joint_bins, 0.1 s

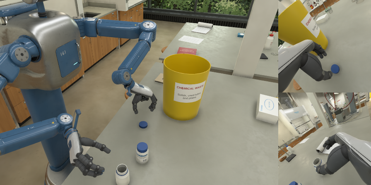R joints 18 69 -63 136 -29 -89 172, 597 -381 1093, 88 19 -43, 25 -96 9, 94, tips 22 9 177, 33 124 178, 9 124 178, -14 57 94, -30 55 85. L joints 89 22 -107 115 56 -102 138, 633 48 1080, 0 0 -100, -74 -67 0, 76, tips 22 -18 177, 33 -115 178, 9 -115 178, -14 -57 94, -30 -56 85. Torso joints 570. Camera 973 -873 1875, -31 77 -56, 93 37 0

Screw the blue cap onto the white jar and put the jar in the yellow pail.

117 123 137 126 123 128 128 176 128 128 128 128 128 128 128 128 128 128 128 128 128 128 128 127 128 127 127 128 128 129 142 128 128 128 128 128 128 128 128 128 128 128 128 128 128 128 128
